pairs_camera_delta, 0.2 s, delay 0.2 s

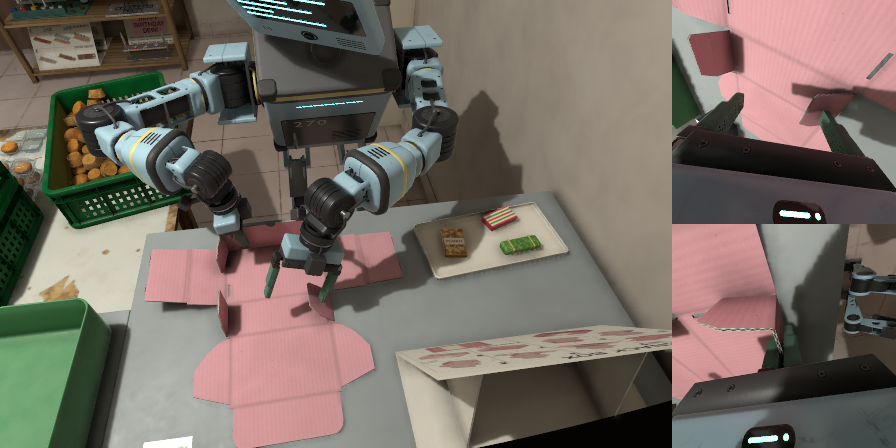R -212 35 987, 16 63 76, -16 -74 65, 3. L -78 137 857, -32 84 43, 90 14 40, 106. Base. Camera 808, -2 -65 -76

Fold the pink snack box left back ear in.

R: position x=+0 y=+0 z=+1 rotation rx=+0.5 ry=-0.3 rz=-0.4 grip=+1 | L: position x=-24 y=+19 z=+16 rotation rx=-0.2 ry=-0.1 rz=+0.1 grip=-1 | base forward=+0 left=+0 turn_left=+0.0
